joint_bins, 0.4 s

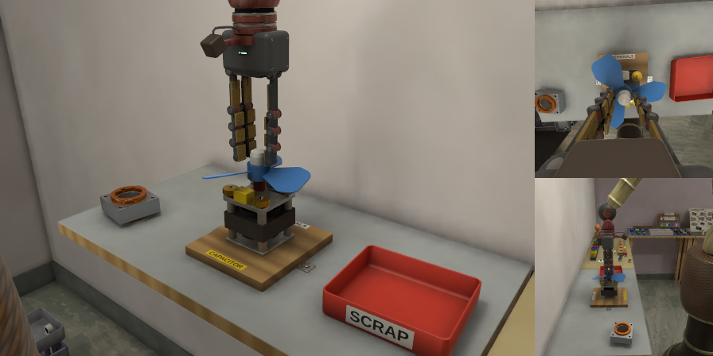R joints -17 19 33 89 0 38 4, 576 165 180, 0 -1 -100, 23 -97 0, 40. Torso joints 313. Camera 171 -415 422, 54 75 -38, 80 -59 -1

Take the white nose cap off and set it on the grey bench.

128 129 128 127 128 129 128 1 128
